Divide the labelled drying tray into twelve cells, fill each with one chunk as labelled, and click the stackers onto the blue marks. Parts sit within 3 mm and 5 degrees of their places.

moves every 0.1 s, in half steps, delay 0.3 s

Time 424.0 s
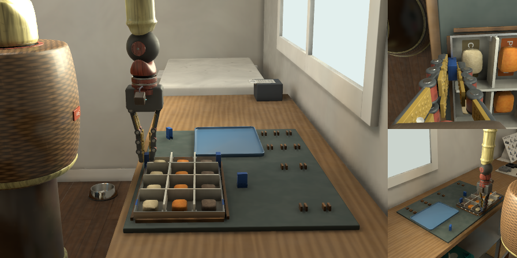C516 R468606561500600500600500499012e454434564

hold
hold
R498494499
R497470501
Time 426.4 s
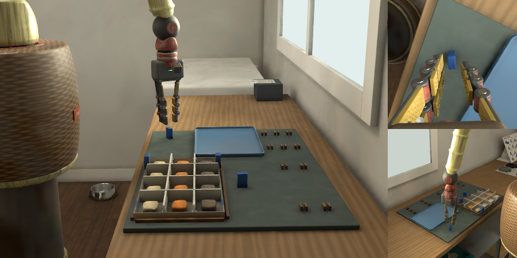C516 R479600633501600500590500544026e448433617

R497538497500496500500
R497540497
R499528497501498498474
R497514497
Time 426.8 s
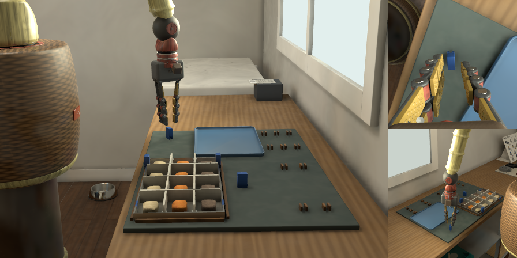C516 R479601633501600500590499544026e449434617

R496504498
hold
hold
hold
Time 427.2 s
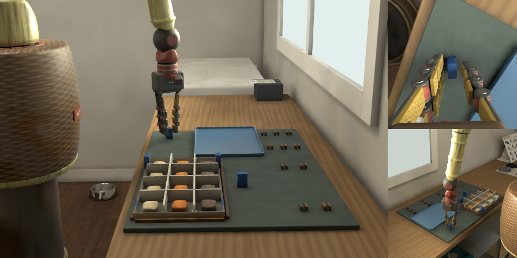C516 R479609633501600500589499546026e452440618

hold
hold
hold
R497466497
